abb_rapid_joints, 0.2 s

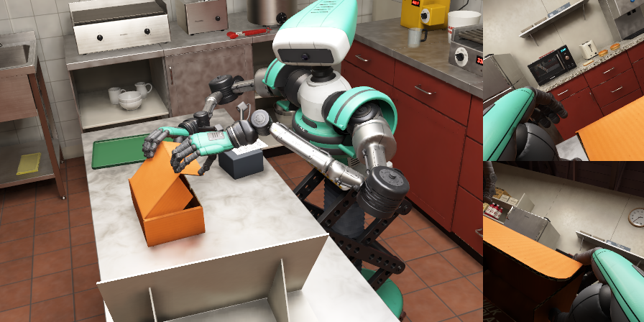R joints 71 59 -70 123 -13 -33 94, 586 -65 140, 67 45 -58, 57 18 80, 39, tips 14 24 124, 21 82 126, 4 76 126, -12 74 122, -28 76 109. L joints 77 65 -49 127 48 -60 58, 558 158 212, 46 -27 -84, -86 8 -50, 57, tips 15 -10 125, 21 -83 126, 4 -83 125, -12 -83 122, -28 -86 109. Torso joints 202. Base. Camera 875 1300 842, -33 -82 -47, -91 40 -6
T_ROB_R: MoveAbsJ [70.8,59.2,-70.4,122.8,-12.7,-32.7,94.2], vmax, fine, tool0;
T_ROB_R: g_MoveTo 39.5;
T_ROB_R: Set_thumb [14.4,24.3,123.7];
T_ROB_R: Set_index [21.1,81.9,125.6];
T_ROB_R: Set_middle [4.1,75.7,125.5];
T_ROB_R: Set_ring [-12.3,73.9,121.8];
T_ROB_R: Set_little [-27.7,75.6,109.4];
T_ROB_L: MoveAbsJ [77.2,65.4,-48.8,126.7,48.4,-60.0,58.3], vmax, fine, tool0;
T_ROB_L: g_MoveTo 57.2;
T_ROB_L: Set_thumb [15.0,-10.4,124.5];
T_ROB_L: Set_index [20.8,-82.6,125.6];
T_ROB_L: Set_middle [4.2,-82.7,125.4];
T_ROB_L: Set_ring [-12.4,-83.3,121.8];
T_ROB_L: Set_little [-27.7,-85.8,109.0];
Set_torso [202.0];
Set_base [0.0,0.0,0.0];

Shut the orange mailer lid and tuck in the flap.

T_ROB_R: MoveAbsJ [70.4,59.1,-70.3,122.7,-13.1,-32.7,94.6], vmax, fine, tool0;
T_ROB_R: g_MoveTo 40.3;
T_ROB_R: Set_thumb [15.4,21.9,123.5];
T_ROB_R: Set_index [21.1,83.0,125.6];
T_ROB_R: Set_middle [4.3,70.8,124.4];
T_ROB_R: Set_ring [-12.3,73.4,121.8];
T_ROB_R: Set_little [-27.8,75.1,109.4];
T_ROB_L: MoveAbsJ [85.1,52.1,-53.6,124.5,46.0,-77.1,59.8], vmax, fine, tool0;
T_ROB_L: g_MoveTo 57.0;
T_ROB_L: Set_thumb [14.6,-10.6,124.4];
T_ROB_L: Set_middle [4.2,-82.1,125.7];
T_ROB_L: Set_ring [-12.4,-83.4,121.8];
T_ROB_L: Set_little [-27.6,-85.8,109.0];
Set_torso [202.9];
Set_base [0.0,-0.1,0.0];
